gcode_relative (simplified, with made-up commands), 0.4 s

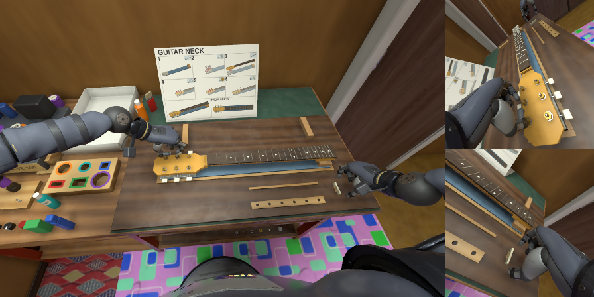R 333 -457 906, 0 0 -100, 100 -9 0, 36, tips 15 11 125, 15 82 126, 6 43 74, -10 40 66, -22 39 60. L 530 102 927, 0 -3 -100, -14 99 -3, 9, tips 17 -29 106, 18 -64 108, 7 -44 74, -10 -40 66, -22 -39 60. Base. Head -9 54. Camera 122 -12 1493, 58 -9 -81, -16 -99 0

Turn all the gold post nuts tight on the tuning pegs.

T1 G91 G1 X0.0 Y0.0 Z0.0 A0.0 B0.0 C0.0 S36.4
T2 G91 G1 X0.8 Y25.4 Z-10.7 A0.5 B-0.1 C-27.5 S9.6
